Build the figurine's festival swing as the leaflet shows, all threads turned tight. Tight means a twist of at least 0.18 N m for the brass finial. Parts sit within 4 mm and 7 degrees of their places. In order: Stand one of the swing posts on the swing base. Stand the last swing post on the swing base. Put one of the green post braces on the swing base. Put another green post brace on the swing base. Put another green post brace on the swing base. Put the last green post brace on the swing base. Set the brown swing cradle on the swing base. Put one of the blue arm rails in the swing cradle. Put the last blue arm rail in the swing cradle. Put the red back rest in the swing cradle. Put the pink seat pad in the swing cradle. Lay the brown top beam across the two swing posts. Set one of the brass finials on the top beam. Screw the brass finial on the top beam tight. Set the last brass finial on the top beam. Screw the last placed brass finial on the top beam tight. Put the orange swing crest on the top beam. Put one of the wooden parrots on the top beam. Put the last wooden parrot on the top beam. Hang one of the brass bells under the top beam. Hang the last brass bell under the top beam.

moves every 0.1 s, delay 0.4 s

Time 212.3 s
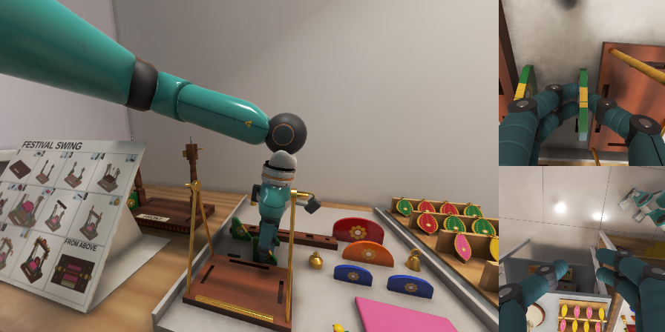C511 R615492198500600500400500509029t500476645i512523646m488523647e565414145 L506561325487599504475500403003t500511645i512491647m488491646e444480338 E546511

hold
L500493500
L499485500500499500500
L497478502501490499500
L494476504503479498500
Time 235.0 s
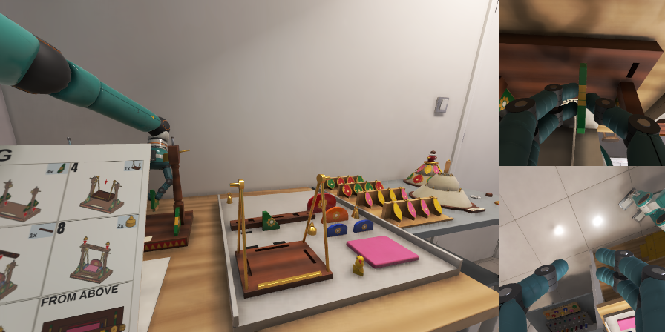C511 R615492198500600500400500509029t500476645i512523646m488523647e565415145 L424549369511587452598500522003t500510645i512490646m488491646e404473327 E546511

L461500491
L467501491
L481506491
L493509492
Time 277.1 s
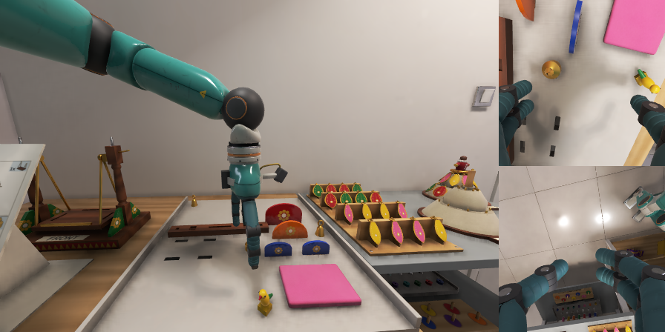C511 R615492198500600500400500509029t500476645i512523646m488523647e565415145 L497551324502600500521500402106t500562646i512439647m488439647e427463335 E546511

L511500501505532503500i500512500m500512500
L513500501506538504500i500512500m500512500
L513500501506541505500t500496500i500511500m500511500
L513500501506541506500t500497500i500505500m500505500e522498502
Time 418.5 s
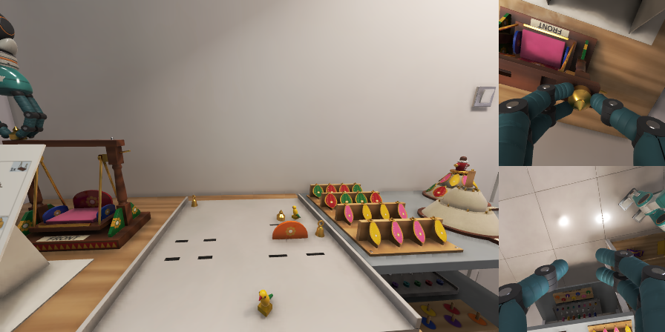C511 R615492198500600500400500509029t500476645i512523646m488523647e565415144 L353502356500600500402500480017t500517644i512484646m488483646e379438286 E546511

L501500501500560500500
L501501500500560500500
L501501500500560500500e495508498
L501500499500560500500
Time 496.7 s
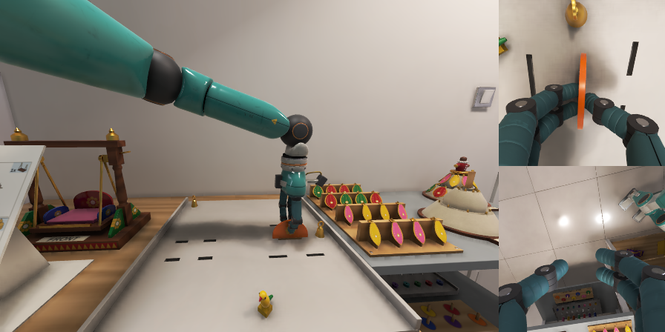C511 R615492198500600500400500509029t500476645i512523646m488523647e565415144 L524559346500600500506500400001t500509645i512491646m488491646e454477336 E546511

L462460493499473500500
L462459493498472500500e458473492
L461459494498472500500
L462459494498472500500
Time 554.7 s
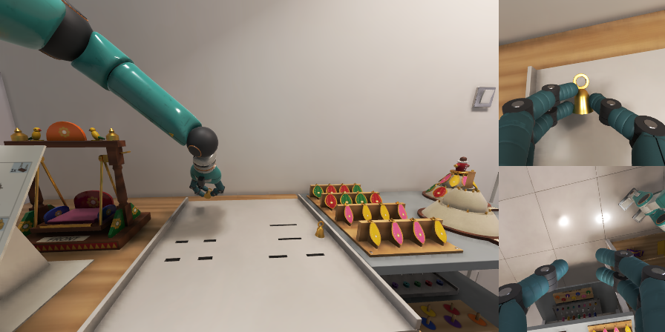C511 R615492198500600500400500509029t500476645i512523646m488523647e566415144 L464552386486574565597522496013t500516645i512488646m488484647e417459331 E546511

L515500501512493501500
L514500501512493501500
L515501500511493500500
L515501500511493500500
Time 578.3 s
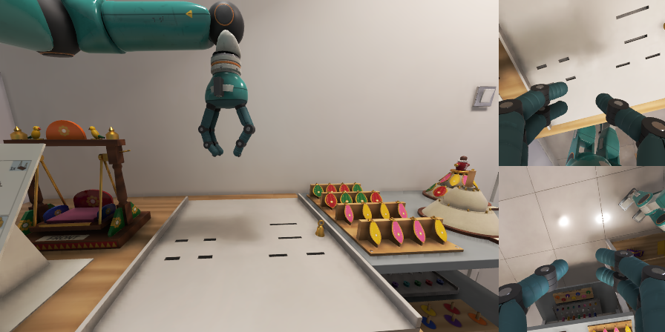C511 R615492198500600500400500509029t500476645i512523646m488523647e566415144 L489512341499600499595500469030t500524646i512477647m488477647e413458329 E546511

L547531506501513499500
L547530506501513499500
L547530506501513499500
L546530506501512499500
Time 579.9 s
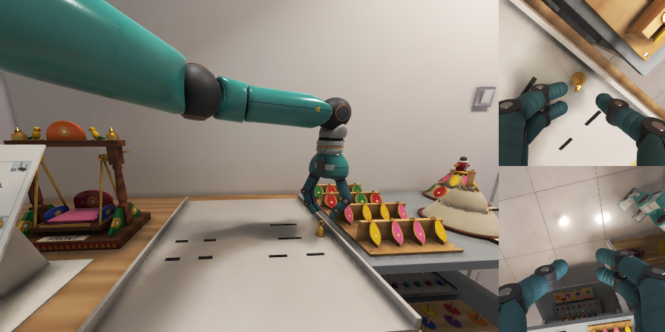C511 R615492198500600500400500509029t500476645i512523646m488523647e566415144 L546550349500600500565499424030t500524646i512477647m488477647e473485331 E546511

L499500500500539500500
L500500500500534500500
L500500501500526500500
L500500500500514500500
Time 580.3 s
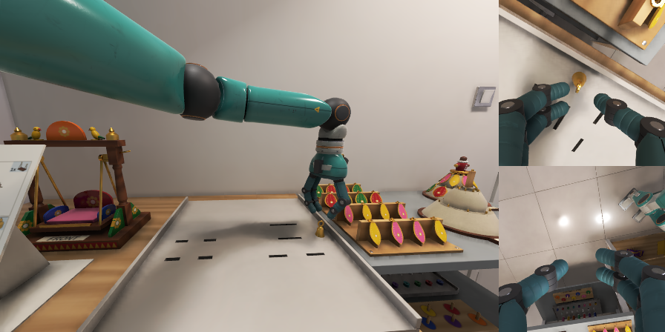C511 R615492198500600500400500509029t500476645i512523646m488523647e566415144 L546550349500600500545500411026t500522645i512479647m488478646e473485331 E546511

L500500500500505500500
hold
hold
L500507500500496500500
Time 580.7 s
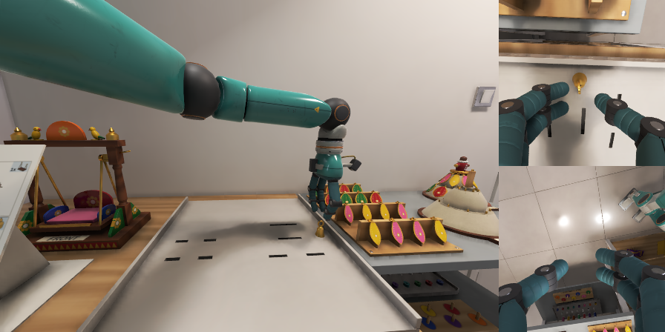C511 R615492198500600500400500509029t500476645i512523646m488523647e566415144 L545550349500600500502500400027t500522645i512478647m488478646e473485331 E546511

L500514500500493500500
L500521500500492500500
L500522500500493500500
L500520500
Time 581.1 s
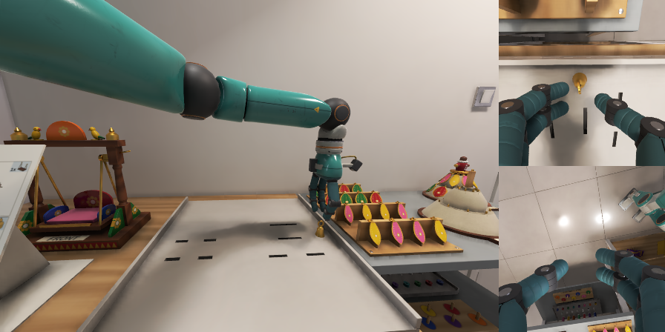C511 R615492198500600500400500509029t500476645i512523646m488523647e566415144 L545551349500600500501500400027t500522645i512478647m488478646e473485331 E546511

L500516500
L499513500
L500509500
L500504500
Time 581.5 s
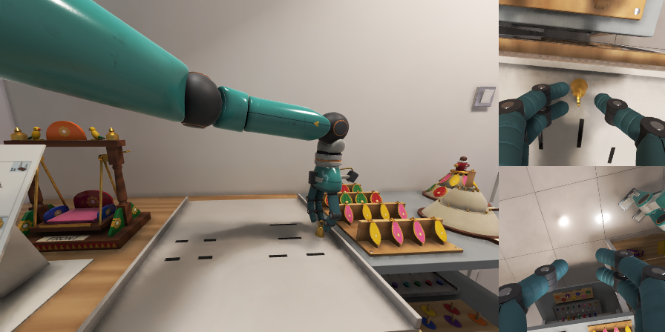C511 R615492198500600500400500509029t500476645i512523646m488523647e566415144 L545559349500600500511500401027t500522645i512478647m488478646e474489331 E546511

hold
L500500500
Lt500496500i500505500m500504500
Lt500489500i500511500m500511500
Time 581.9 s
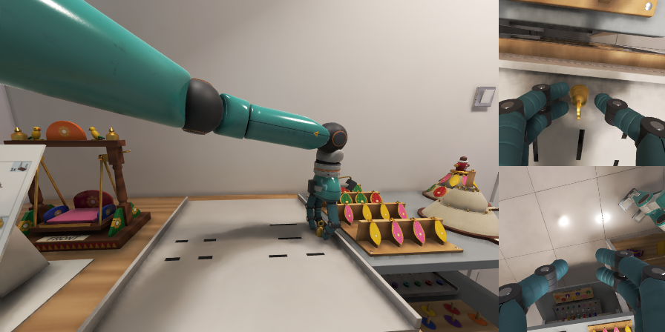C511 R615492198500600500400500509029t500476645i512523646m488523647e566415144 L545564349500600500511500401027t500522645i512478647m488478646e474491330 E546511

Lt500497499i500503499m500502500
Lt500498500i500503500m500502500
Lt500496500i500505500m500505500
Lt500496500i500505500m500505500
Lt500496500m500505500
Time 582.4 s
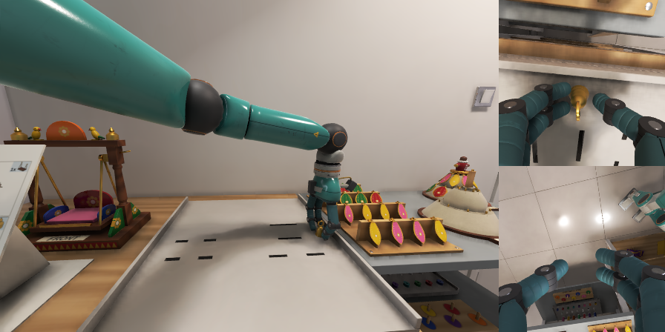C511 R615492198500600500400500509029t500476645i512523646m488523647e566415144 L545564349500600500511500401019t500518646i512482647m488482646e474492330 E546511

Lt500498499i500502499m500501499
Lt500495497i500504498m500503498
Lt500494497i500505498
Lt500493498i500505498m500504499
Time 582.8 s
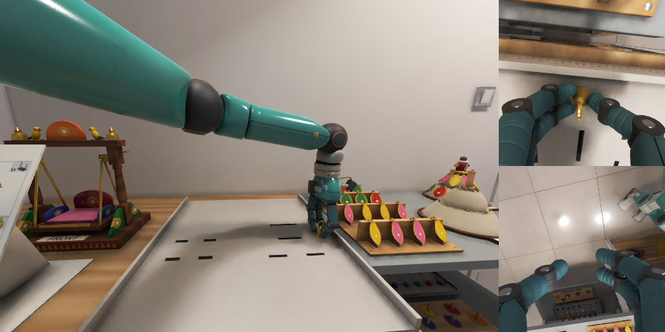C511 R615492198500600500400500509029t500476645i512523646m488523647e566415144 L545564349500600500511500401010t500514646i512487647m488486647e474492330 E546511

Lt500494498i500505498m500504499
hold
hold
hold
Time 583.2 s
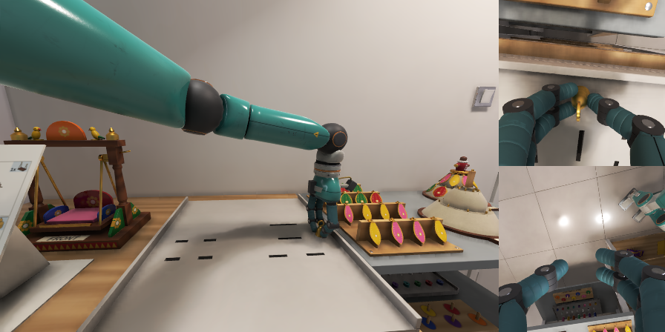C511 R615492198500600500400500509029t500476645i512523646m488523647e566415144 L545564349500600500511500401009t500513645i512488647m488487646e474492330 E546511

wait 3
L500499500
L499498500
L495498500
L491499500
L488500500
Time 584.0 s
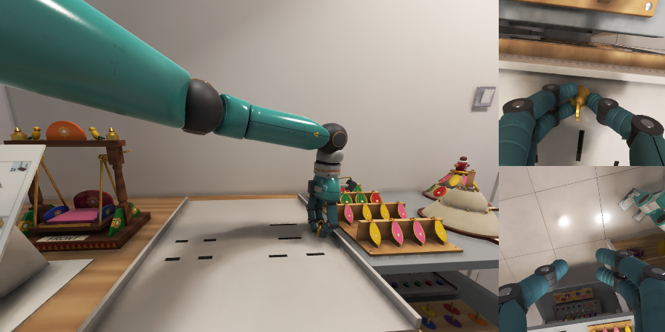C511 R615492198500600500400500509029t500476645i512523646m488523647e566415144 L545564349500600500511500401008t500513645i512488647m488487646e474492330 E546511

L489500500
L493501500
L498502501
hold
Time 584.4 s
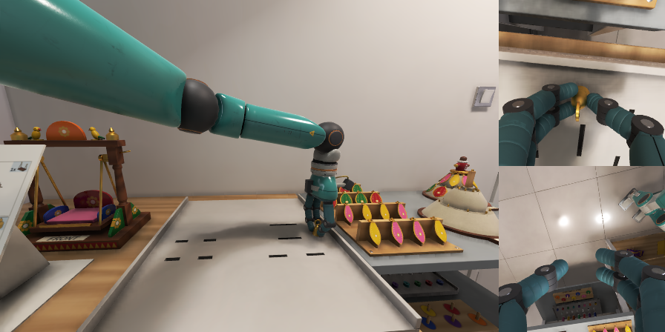C511 R615492198500600500400500509029t500476645i512523646m488523647e566415144 L543563349500600500511500401008t500513645i512488647m488487646e472491331 E546511

hold
hold
Lt500496499i500504499
Lt500499500i500501500m500501500
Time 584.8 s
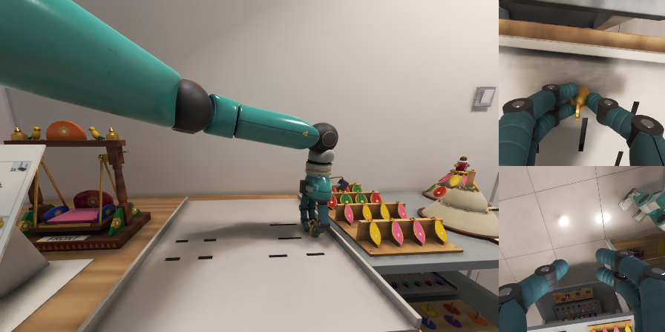C511 R615492198500600500400500509029t500476645i512523646m488523647e566415144 L540564349500600500511500401008t500513645i512488647m488487646e469491332 E546511

Lt500501500i500499500m500499500
Lt500502500i500498500m500498500
Lt500503500i500497500m500496500
Lt500504500i500495500m500495500
Lt500508500i500491500m500492500
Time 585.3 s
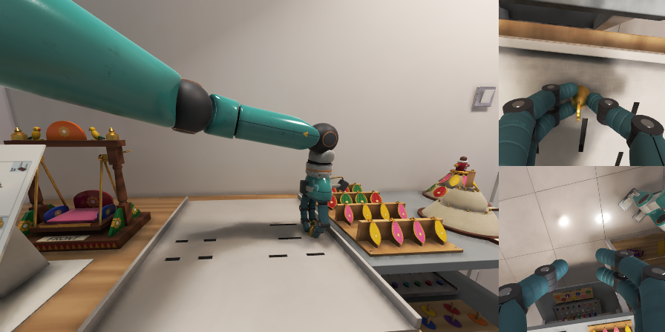C511 R615492198500600500400500509029t500476645i512523646m488523647e566415144 L540564349500600500511500401010t500514646i512487647m488487647e469491332 E546511

Lt500507500
hold
hold
Lt500501500
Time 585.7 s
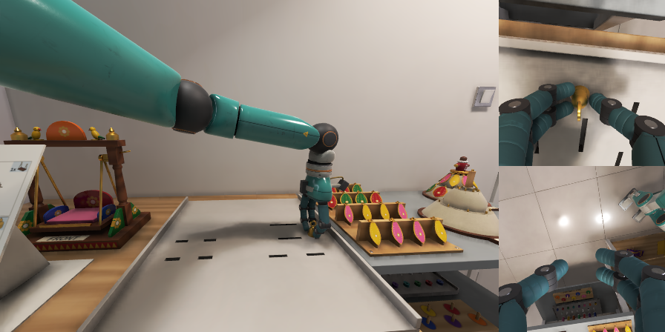C511 R615492198500600500400500509029t500476645i512523646m488523647e566415144 L540564349500600500511500401017t500517646i512483647m488483647e469491332 E546511

hold
L500499500
L500492500
L500484500500499500500
L500479500499494501500
L500480501499488502500
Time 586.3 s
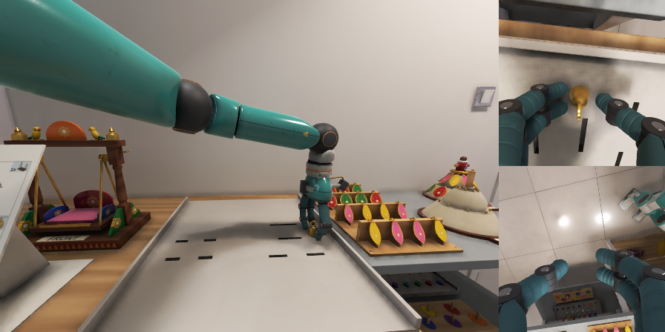C511 R615492198500600500400500509029t500476645i512523646m488523647e566415144 L540564349500600500511500401030t500524646i512477647m488477647e469491332 E546511

L501485502498476503500
L501490502496465504500
L502494502495460505500
L502494502496459505500
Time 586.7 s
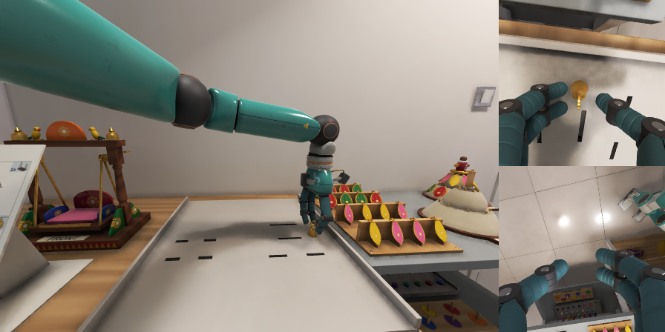C511 R615492198500600500400500509029t500476645i512523646m488523647e566415144 L540558349500600499515499401030t500524646i512477647m488477647e468488332 E546511

L501494502496459505500
L501494502496460505500
L501495502497467505500
L500496502498476503500
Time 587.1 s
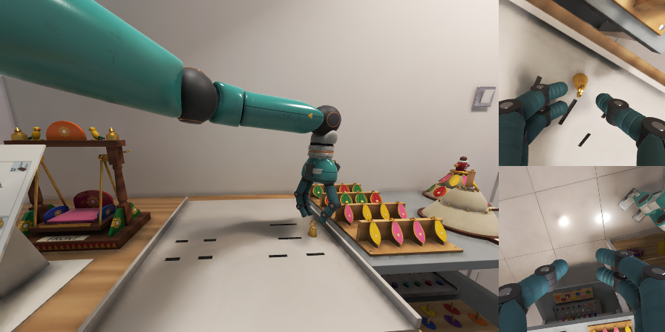C511 R615492198500600500400500509029t500476645i512523646m488523647e566415144 L541553350496600493557497418030t500524646i512477647m488477647e472487331 E546511

L500498501499487501500
hold
hold
hold
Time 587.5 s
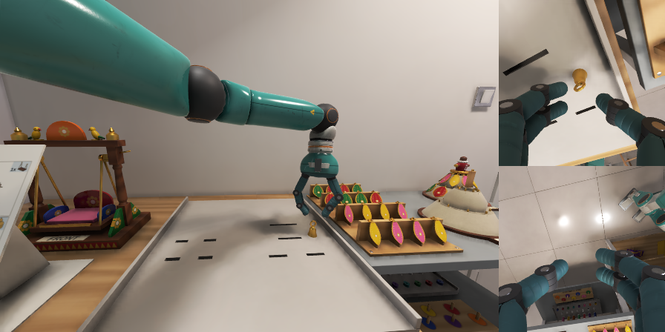C511 R615492198500600500400500509029t500476645i512523646m488523647e566415144 L541551350495599484592499461030t500524646i512477647m488477647e476486330 E546511

L500508499500499500500
L500516499500498500500
L500522498499498500500
L500522498500498500500
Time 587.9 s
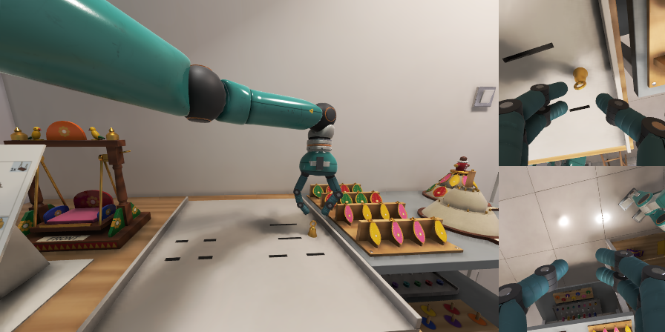C511 R615492198500600500400500509029t500476645i512523646m488523647e566415144 L541550351496598483596499472030t500524646i512477647m488477647e475486330 E546511

L500520499
R500500500 L499516499
L500512499500500500500
L500509500
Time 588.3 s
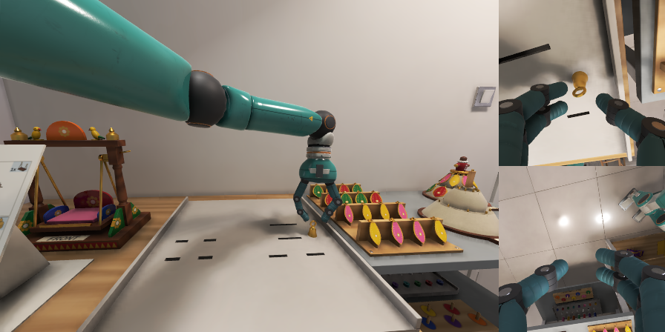C511 R615492198500600500400500509029t500476645i512523646m488523647e566415144 L541556350496598482597499474030t500524646i512477647m488477647e476489329 E546511

L500505500
hold
hold
Lt500495500i500505500m500504500
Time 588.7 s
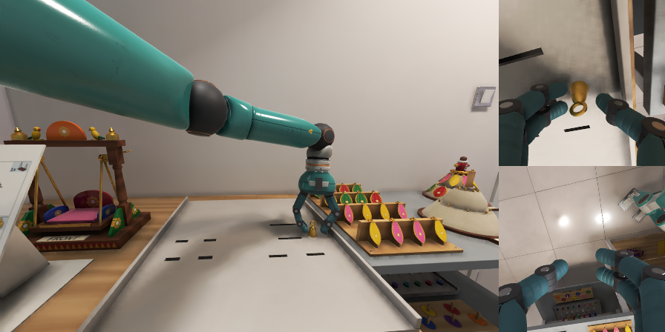C511 R615492198500600500400500509029t500476645i512523646m488523647e566415144 L541563349496598482597499475030t500524646i512477647m488477647e476493328 E546511

Lt500488500i500512500m500512500
L500501500t500488500i500512500m500512500
Lt500497499i500503499m500503499
Lt500494497i500505498m500504498
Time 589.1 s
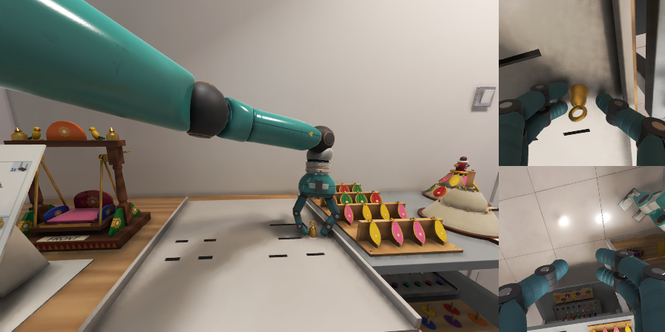C511 R615492198500600500400500509029t500476645i512523646m488523647e566415144 L541564349496598483597500475030t500524646i512477647m488477647e477493328 E546511

Lt500493497i500506498m500505498
hold
Lm500504499
Li500507498
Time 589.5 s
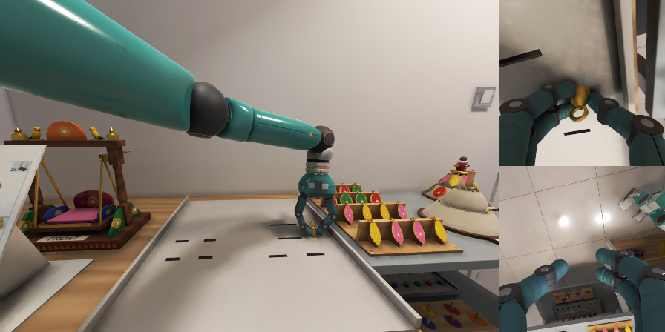C511 R615492198500600500400500509029t500476645i512523646m488523647e566415144 L541564350496598483597500475012t500515645i512485646m488486646e477493328 E546511

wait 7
L500494500
L498487500
L491483501500504500500
L481484502500508500500
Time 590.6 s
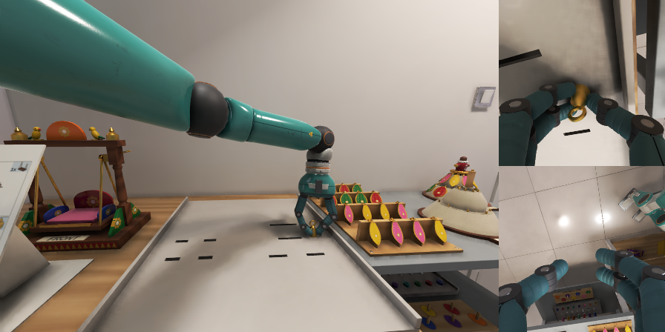C511 R615492198500600500400500509029t500476645i512523646m488523647e566415144 L541564350496598483597500475009t500512645i512485646m488488646e477493328 E546511

L467484503500514500500
L456483503500518500500
L451483504500520500500
L450482504500521500500m500505498
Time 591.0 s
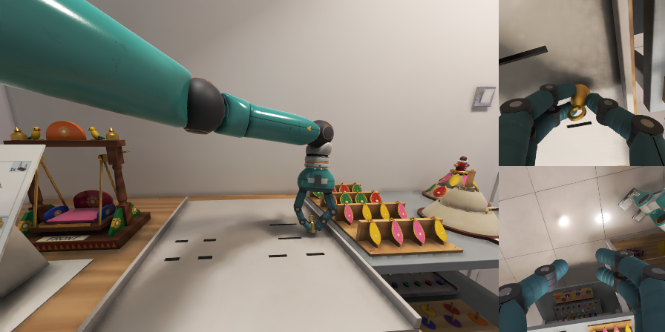C511 R615492198500600500400500509029t500476645i512523646m488523647e565415144 L539560350496598483596500473008t500512645i512486646m488488646e474491330 E546511

L449482503500521500500
L449482503501521501500
L449482504501521501500
L450482504500521500500
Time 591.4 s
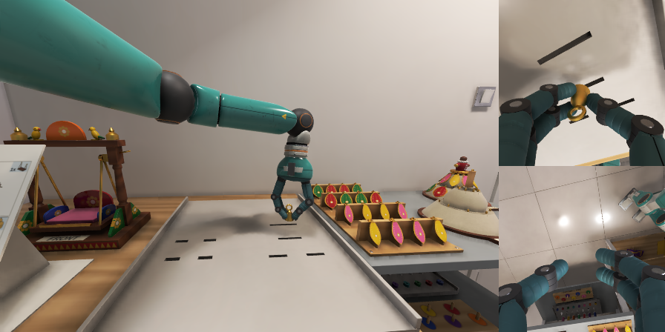C511 R615492198500600500400500509029t500476645i512523646m488523647e566415144 L523553351492599485587500451008t500512645i512486646m488488646e457486336 E546511

L450482504500521500500
L449482504501521501500
L450481504501521501500
L450482504500521500500
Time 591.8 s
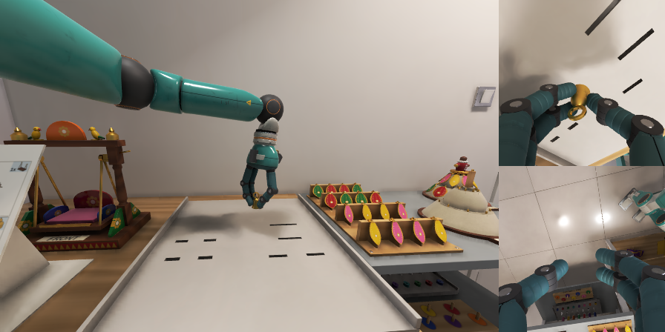C511 R615492198500600500400500509029t500476645i512523646m488523647e566415144 L501545353488599491567501426008t500513645i512486646m488489646e436478337 E546511

L449482504500521500500
L449482503500521500500
L449482503501521500500
L449482504501521501500
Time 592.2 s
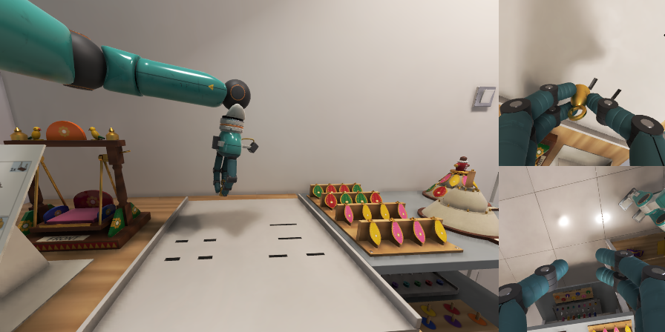C511 R615492198500600500400500509029t500476645i512523646m488523647e566415144 L479537355485599496541503409008t500513645i512486646m488489646e417470333 E546511

L449481504500521501500
L450482504500521501500
L453483504501520500500e476477464
L457485503501518500500e480483467
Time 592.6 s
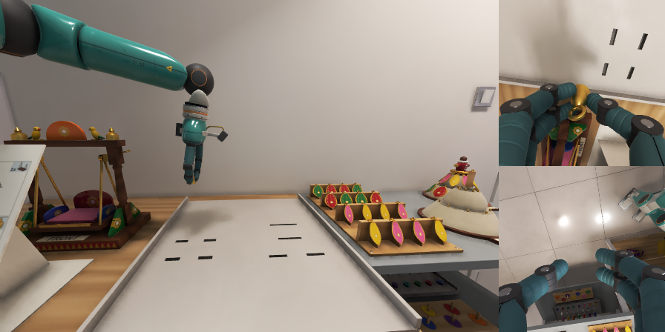C511 R615492198500600500400500509029t500476645i512523646m488523647e566415144 L457530356486599502511504401008t500513645i512486646m488489646e399458322 E546511

L467488502500514500500
L478492502500509500500
L490496501500505500500
hold
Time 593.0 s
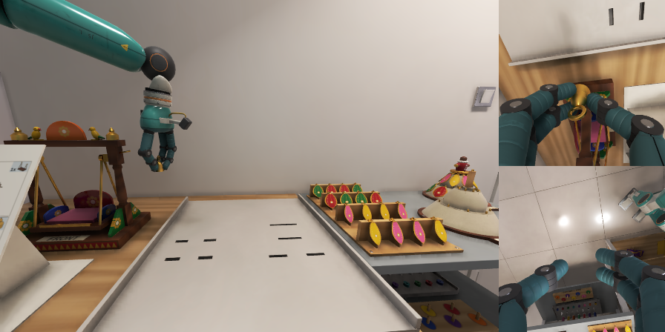C511 R615492198500600500400500509029t500476645i512523646m488523647e566415144 L436522358486599508481505402008t500513645i512486646m488489646e388447307 E546511

L500500500
hold
hold
L498500500
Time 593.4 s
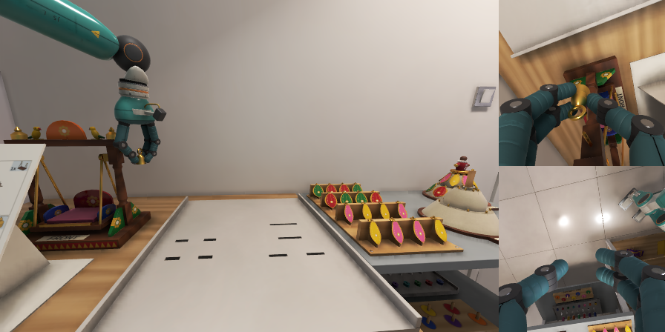C511 R615492198500600500400500509029t500476645i512523646m488523647e566415144 L425518359488599510466506406008t500513645i512486646m488489646e383443299 E546511

L495500501
L494500501500500499500
L494500500
L494500500500501499500
L494500501
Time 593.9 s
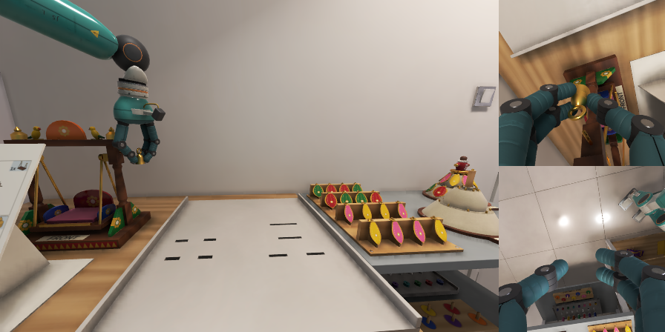C511 R615492198500600500400500509029t500476645i512523646m488523647e566415144 L425518359488599510466505406008t500513645i512486646m488489646e383443299 E546511

L495500501500500499500
L495501500
L494501500500500499500
L494500500
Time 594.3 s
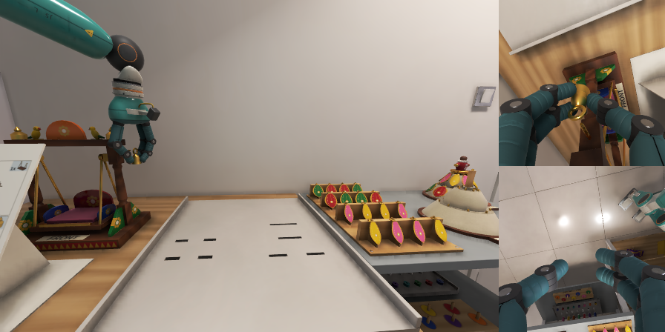C511 R615492198500600500400500509029t500476645i512523646m488523647e566415144 L422518359489599510465506406008t500513645i512486646m488489646e383442297 E546511

L494500501
L494501500
L494501500
L495501500
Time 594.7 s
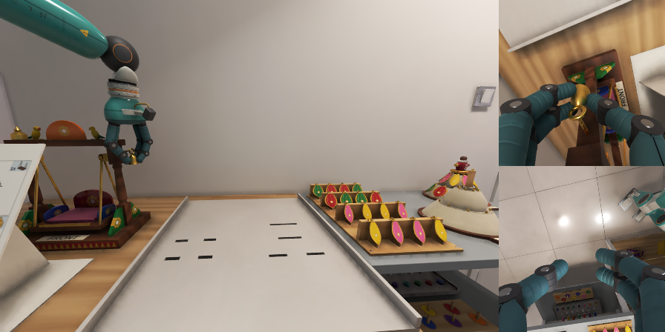C511 R615492198500600500400500509029t500476645i512523646m488523647e566415144 L420518359490599510466506406008t500513645i512486646m488489646e382441296 E546511

L496502500
L498503499
L499503500
L500500500
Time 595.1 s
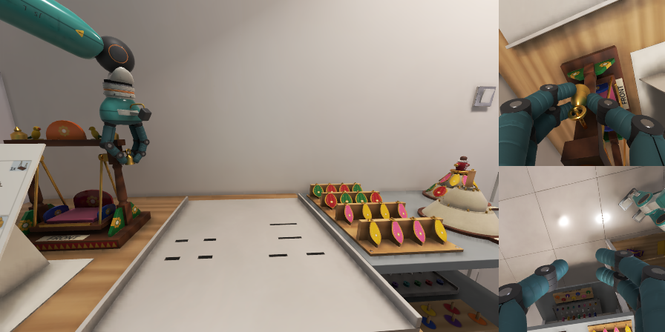C511 R615492198500600500400500509029t500476645i512523646m488523647e566415144 L417518360491599510465506406008t500513645i512486646m488489646e381441294 E546511

Lt500496499
hold
hold
hold
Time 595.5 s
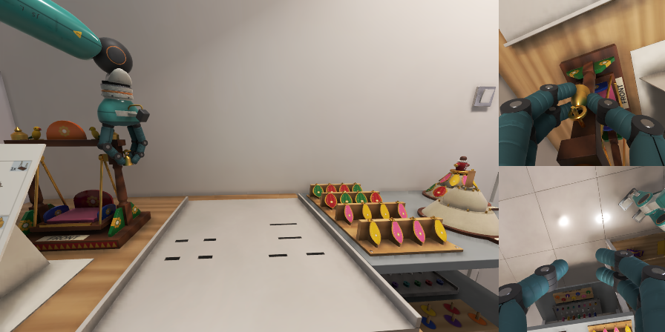C511 R615492198500600500400500509029t500476645i512523646m488523647e566415144 L416519360491599510466507406008t500513645i512486646m488489645e381441294 E546511

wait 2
Lt500498499i500503499m500502499
Lt500501500i500499500m500499500
Lt500502500i500498500m500498500
Lt500503500i500497500m500497500
Lt500504500i500496500m500496500
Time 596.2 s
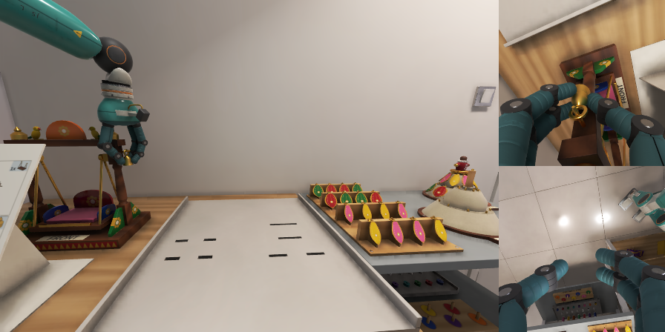C511 R615492198500600500400500509029t500476645i512523646m488523647e566415144 L416519359490599510466506406008t500513645i512486646m488489645e381440294 E546511

Lt500508500i500492500m500491500
Lt500507500i500494500m500492501
Lm500494501
Lm500497501
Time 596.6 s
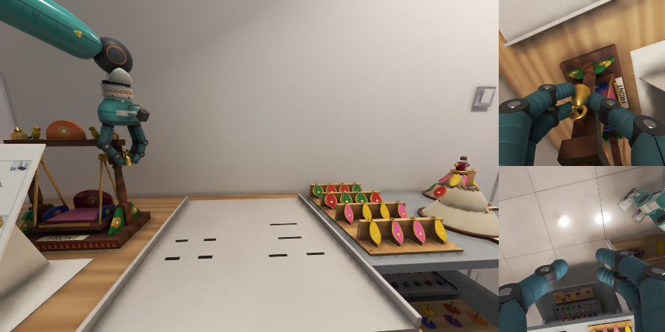C511 R615492198500600500400500509029t500476645i512523646m488523647e566415144 L416519359490599510466506406013t500516645i512484646m488487645e381440294 E546511

Lt500501500
Lm500499500
Lm500499500
L505500500
L512500501
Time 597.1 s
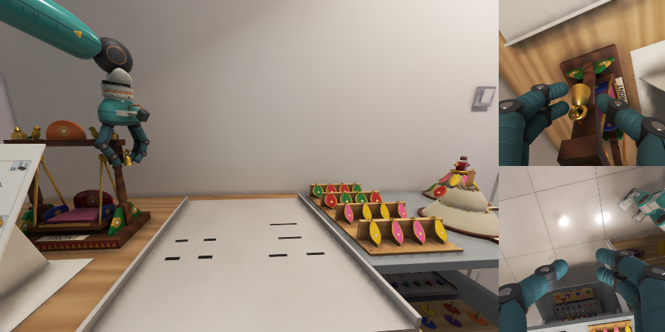C511 R615492198500600500400500509029t500476645i512523646m488523647e566415144 L416519359490599510465506406029t500524645i512477646m488478646e381440294 E546511

L520499501
L525497500
L529491499
L532482498
L533478497
L532478497
